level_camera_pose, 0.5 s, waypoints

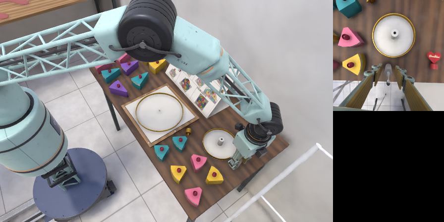R 325 916 397, 0 100 0, 89 0 46, 48. Base. Camera 971, 0 80 60, 100 0 0
R581729349500600500589500546048 B500500500

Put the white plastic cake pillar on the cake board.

R581729349500600500589500546010
